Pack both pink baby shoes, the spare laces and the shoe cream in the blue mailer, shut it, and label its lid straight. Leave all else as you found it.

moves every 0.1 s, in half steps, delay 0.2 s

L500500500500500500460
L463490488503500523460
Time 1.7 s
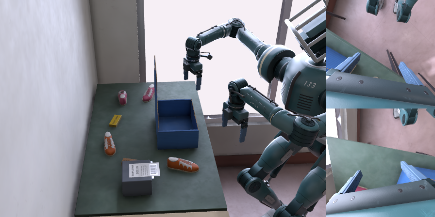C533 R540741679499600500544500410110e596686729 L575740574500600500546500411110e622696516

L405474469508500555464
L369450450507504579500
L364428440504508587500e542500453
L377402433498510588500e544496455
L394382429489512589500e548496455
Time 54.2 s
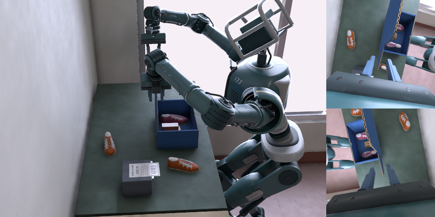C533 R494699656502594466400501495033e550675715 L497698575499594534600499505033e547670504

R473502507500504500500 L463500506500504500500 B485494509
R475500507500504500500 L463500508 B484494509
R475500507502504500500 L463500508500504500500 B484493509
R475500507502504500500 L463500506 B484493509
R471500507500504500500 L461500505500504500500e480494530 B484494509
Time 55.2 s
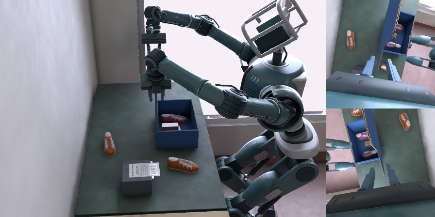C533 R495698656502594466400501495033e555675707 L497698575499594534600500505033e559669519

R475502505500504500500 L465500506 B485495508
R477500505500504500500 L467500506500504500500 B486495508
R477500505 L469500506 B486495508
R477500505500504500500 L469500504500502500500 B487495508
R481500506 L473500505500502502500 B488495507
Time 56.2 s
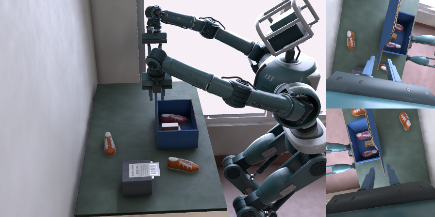C533 R495699657502594465400501495033e560675698 L497698576498594534600500505033e567671538

R492500503500502500500 L488500503498502500500 B495498503
R494500503 L492500503 B496499502
R496500500 L494502499
B499499501
hold
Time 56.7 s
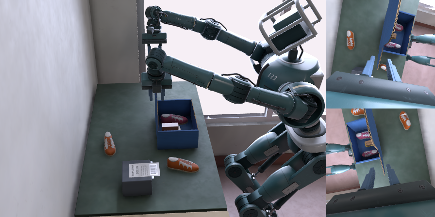C533 R495699656502594466400501495033e561675694 L498698576499594534600500504033e568672546

R498500500
L500498500
hold
hold
R500504500 L500504500
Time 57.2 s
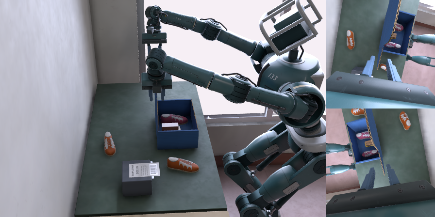C533 R495698656502594466400501495033e561675693 L497698576499594534600500505033e568672547

R498524496 L500524498
R499544494 L500544496
R499554494 L499552494
R500550496 L500550496
R500546498 L500548500
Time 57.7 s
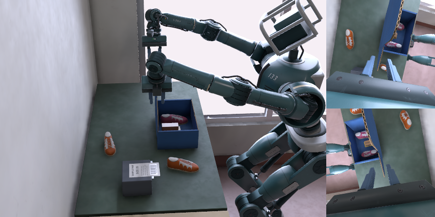C533 R495703656502594466400501495033e561677696 L497703576499594534600500505033e569674543

R500542500500498502467 L500542500502500500467
R500526502 L500526500
R500510500500500500500
hold
R500500500
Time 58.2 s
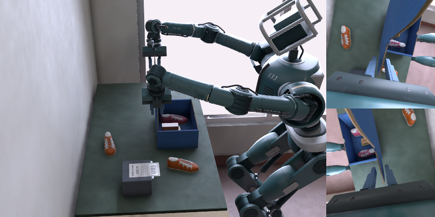C533 R495714655502594466400500494021e561682702 L497714575499594534600500505019e569679537

hold
R502500500500502500500 L502500498500496500500
R506500501500516500500 L506500499500484500500
R512500499500532500500 L512500501498468500500
R518500498500550500500 L520500504498450500500
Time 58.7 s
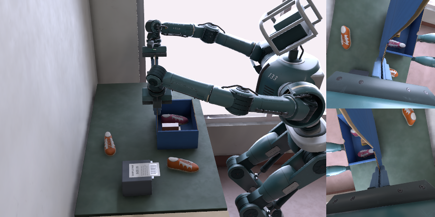C533 R495714655502594466400500496002e560682702 L497714575498594534600500506002e569678536

R523500495500560500500 L525500507498438500500
R527500491500570500500 L527500511498428500500e541466463
R528500487500580500500 L526500517498420498500e537460478
R528500481500586500500 L525500523498414498500e529454497
R525500477500588500500 L523500527498412498500e520450514
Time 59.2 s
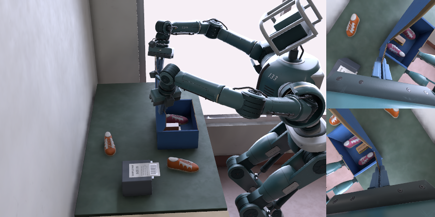C533 R500714654486594469408500540002e566680714 L502714576482594530587501549002e578674525

R521498472500586500500 L519500530498414498500e510448533
R516498470500584498500 L512500532498418498500
R510498469500576500500e497460453 L507500529498424498500
R507500473500566500500e496464449 L503500527498432498500
R503500476500554500500 L501500524498444498500
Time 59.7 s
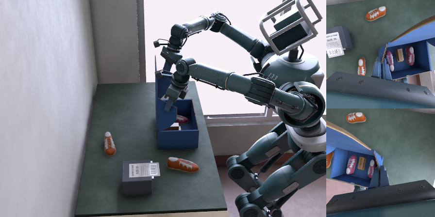C533 R506714648469594487463500593002e570672713 L507714583466594510528500596002e583662528

R502500480500544502500 L502500520498456500500
R512504487499526510500 L511504513497476508500
R521510494500508520500 L521510507498492520500
R532516500498500532500 L534516504496500530500e529484473
R540522501500498538500 L540524505496500538500e530488471
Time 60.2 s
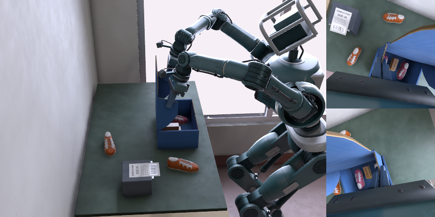C533 R507715644463593502508501600002e569665704 L509714588463593494483499598002e583655539

R544530501499498544500 L544532505495502544500e522498470
R546536501498498548500 L546538503495502546500e505514474
R544542501498500548500 L544544503495502546500e484526484
R540546501498500548500 L540546505495500546500e469526506
R532548500499500546500 L534548506495500544500e457528525
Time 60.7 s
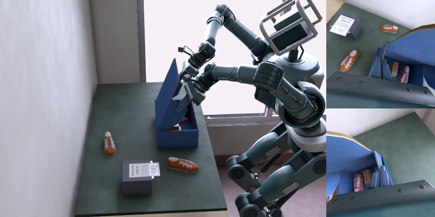C533 R517721644432573501506505600002e575663713 L519721588431572492484495598002e589653531

R526544501499498540500 L528546505496500538500e449532538
R520540498500498532500 L520540504496502532500e451534541
R514532498499500524500 L514532504497502524500e457532537
R508520497500500514500 L507520505499500512500
L504510504
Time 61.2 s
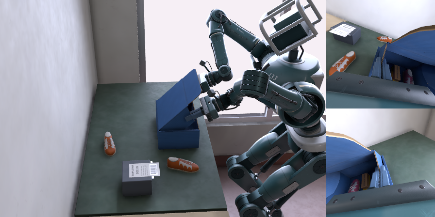C533 R525732645408540499503509600002e568669707 L527731589409540491486491599002e579661536

hold
L500504504498502496500
hold
hold
R498502496502498496520
hold
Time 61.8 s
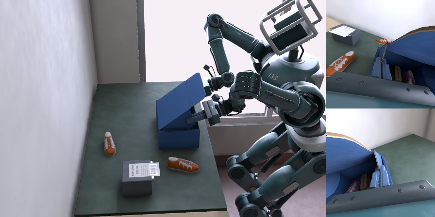C533 R527734645406533500503510599002e565671704 L528733589406533491487490599002e575664539

hold
R498500500500500500500
R500498502500500496500
R512488503507496473500
R527476507514490449514
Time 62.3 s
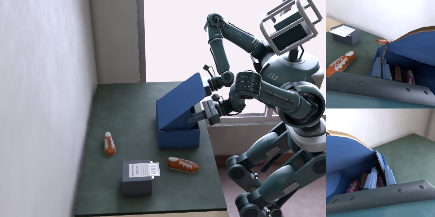C533 R527734644406535499502510600022e566671704 L528733589406533491487490599002e575664539

R542472519515486439500
R550482536509488439500
R553494561493492439500
R554502573475496439500
R540498555458498443500e583566615
